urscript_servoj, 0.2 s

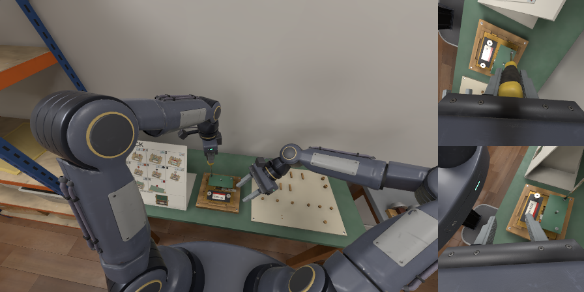R joints 37 46 57 114 -16 52 -87, 346 -39 1017, -31 64 -70, 90 44 0, 52. L joints -39 29 -24 96 -8 63 128, 449 104 1077, -1 -1 -100, 95 30 -1, 31. Torso joints 578. Base. Camera 51 10 1590, 66 10 -74, 14 -99 0
servoj([0.6472, 0.8092, 1.0024, 1.9829, -0.2729, 0.9119, -1.5105]) # right
rq_move(134) # right
servoj([-0.6731, 0.5060, -0.4200, 1.6787, -0.1390, 1.1022, 2.2394]) # left
rq_move(184) # left
set_torso([0.578])
set_base([0.000, 0.000, 0.0000])

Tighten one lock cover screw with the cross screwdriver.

servoj([0.6472, 0.8098, 1.0017, 1.9834, -0.2735, 0.9111, -1.5108]) # right
servoj([-0.6700, 0.5047, -0.4162, 1.6788, -0.1416, 1.1030, 2.2411]) # left
rq_move(255) # left
set_base([0.000, 0.000, 0.0001])
